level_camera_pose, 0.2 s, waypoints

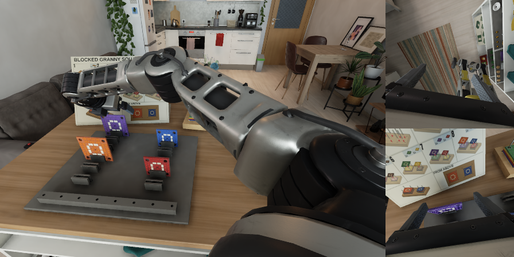R -287 319 594, 7 70 71, 99 2 -11, 110. L -397 207 -204, 0 100 0, 60 0 80, 110. Base. Head -53 34. Camera 448, 0 56 83, 100 0 0
R428580398507570571599502489110 L401552199500600500560500580110 B500500500 E500500

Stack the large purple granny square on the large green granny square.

R423580398506570571600501490110 E501500
